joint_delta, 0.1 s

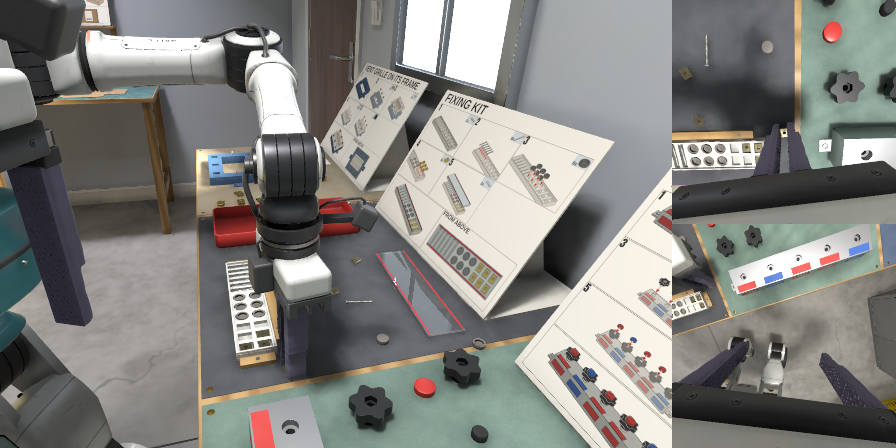R joints 112 43 -86 121 -67 97 -100, 342 -150 213, 0 0 -100, 0 -100 0, 128. L joints 92 28 -104 97 -90 77 102, 457 101 13, 0 0 -100, 54 -84 0, 12. Torso joints 290. Base. Camera 567 -304 412, -13 89 -44, 99 16 3

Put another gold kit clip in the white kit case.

L502500501501502502500495 B500500500
